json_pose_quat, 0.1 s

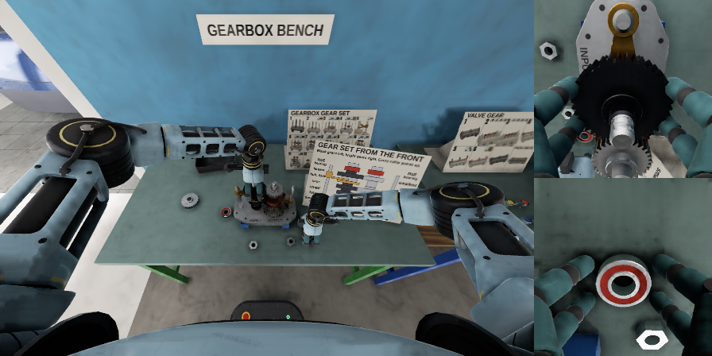R 404 -166 15, 0 0 -100, -100 0 0, 46, tips 19 -31 131, 19 32 131, -19 32 131, -19 -34 131. L 503 43 195, 0 0 -100, 100 0 0, 66, tips 19 40 131, 19 -42 132, -19 -41 131, -19 40 131. Base. Head 0 52. Camera 131 -1 728, 62 0 -78, 0 -100 0
{"right": {"position": [0.404, -0.166, 0.015], "rotation": [0.001, 0.707, -0.707, 0.000], "gripper": 0.046, "thumb": [0.019, -0.031, 0.131], "index": [0.019, 0.032, 0.131], "middle": [-0.019, 0.032, 0.131], "ring": [-0.019, -0.034, 0.131]}, "left": {"position": [0.503, 0.043, 0.195], "rotation": [0.000, -0.707, -0.707, -0.001], "gripper": 0.066, "thumb": [0.019, 0.040, 0.131], "index": [0.019, -0.042, 0.132], "middle": [-0.019, -0.041, 0.131], "ring": [-0.019, 0.040, 0.131]}, "base": [0.000, 0.000, 0.000], "head": [0.001, 0.899]}

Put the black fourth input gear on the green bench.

{"right": {"position": [0.403, -0.166, 0.027], "rotation": [0.002, 0.707, -0.707, 0.000], "gripper": 0.047, "index": [0.019, 0.033, 0.131], "middle": [-0.019, 0.031, 0.131], "ring": [-0.019, -0.032, 0.131]}, "left": {"position": [0.503, 0.044, 0.238], "rotation": [-0.001, -0.707, -0.707, -0.002], "gripper": 0.051, "thumb": [0.019, 0.020, 0.127], "index": [0.019, -0.011, 0.125], "middle": [-0.019, -0.011, 0.125], "ring": [-0.019, 0.011, 0.126]}}
